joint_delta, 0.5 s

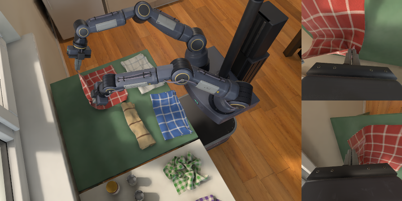R joints 22 52 39 39 -38 68 -94, 722 -332 944, 45 19 -87, -89 3 -45, 1. L joints -38 73 -34 37 23 51 6, 706 -132 886, 45 -30 -84, 25 95 -21, 3. Torso joints 404. Base. Camera 651 490 1867, -19 -44 -88, -90 44 -3

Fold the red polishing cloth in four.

R568406513669521437539499 L437460461579497511534497 B500500500
